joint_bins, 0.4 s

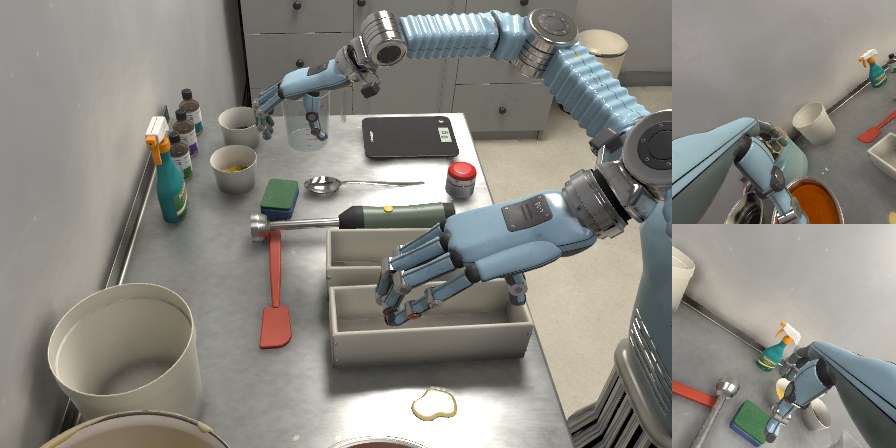R joints 103 90 -86 82 86 -52 29, 659 -424 212, -1 0 -100, 99 -16 -1, 86, tips 16 37 127, 25 140 127, 6 140 127, -11 141 122, -28 144 107. L joints 122 78 -57 117 90 -97 68, 471 130 372, 0 0 -100, -100 0 0, 108, tips 16 -23 126, 25 -155 127, 6 -155 127, -11 -156 122, -28 -156 103. Torso joints 328. Camera 604 568 870, -2 -74 -67, -100 3 -1

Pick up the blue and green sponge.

93 105 126 91 133 166 114 202 128 128 128 128 128 128 128 128 128 128 128 128 128 128 128 128 128 128 128 128 128 128 255 128 128 128 128 128 128 128 128 128 128 128 128 128 128 128 128
